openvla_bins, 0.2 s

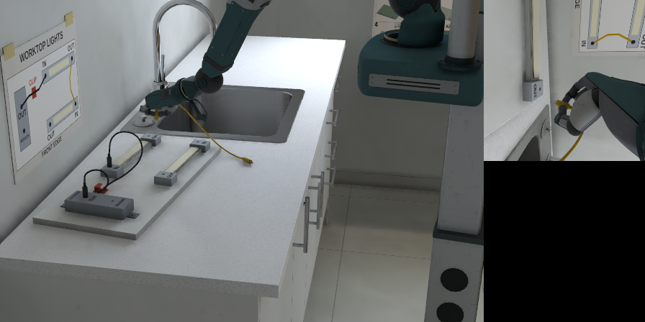R -244 -132 2232, -23 38 90, -97 -8 -21, 1, tips 18 36 106, 18 57 108, 6 45 62. Base. Camera 818, 0 -93 -38

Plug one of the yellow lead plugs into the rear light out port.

115 137 123 145 117 113 0 128 128 128 128 129 128 128 128 129 128 128 128
